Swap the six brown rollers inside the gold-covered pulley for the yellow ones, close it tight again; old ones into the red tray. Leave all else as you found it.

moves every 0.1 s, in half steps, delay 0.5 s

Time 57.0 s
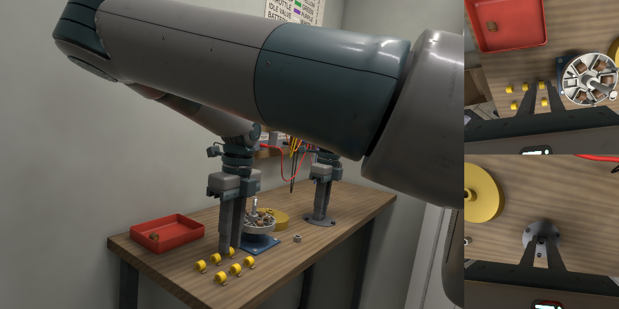C510 R575584485500600500565500576024e657498501 L505582416500600500564500577027e462483350

L501498498
L500498497500500500497
hold
hold
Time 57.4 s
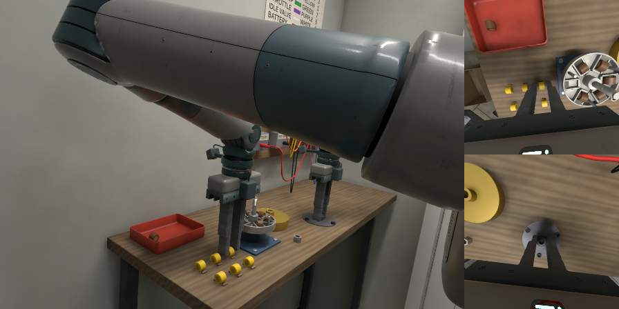C510 R576584485500600500565500576024e657498501 L505582416500600500564500577027e462483350

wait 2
L501478498
L501454498502506501500
L501422498502530501500e505454486
L500400497500562500500e504448480
L500392497500594500500e504452480
L501396498500618500500e503464481
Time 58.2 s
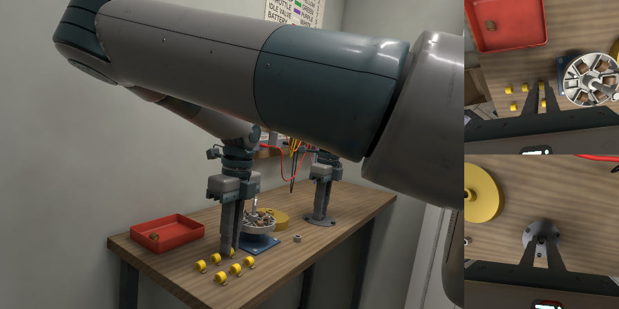C510 R576584485500600500565500576024e657498501 L505582416500600500564500577015e462483350

L506410508500632500500e504476493
L514424523500638500500e511488515
L527448545500640500500e519504543
L537474561500636500500e526520565
